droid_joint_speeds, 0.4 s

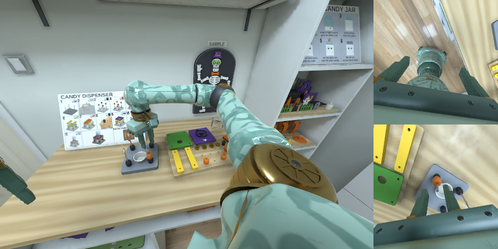R joints 111 63 -95 104 133 -114 -98, 491 -343 135, 0 0 -100, 7 100 0, 33. L joints 140 15 -100 98 161 -105 111, 412 18 285, 0 0 -100, 0 -100 0, 110. Torso joints 261. Base. Head -60 32. Camera 144 -77 478, 43 -73 -53, -86 -51 0

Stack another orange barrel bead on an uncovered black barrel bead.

[0.14, 0.63, -0.03, 0.41, 0.09, -0.18, 0.36, 0.70, 0.00, 0.00, 0.00, 0.00, 0.00, 0.00, 0.00, 0.00, 0.000, 0.000, 0.000, 0.000, 0.00, 0.00]
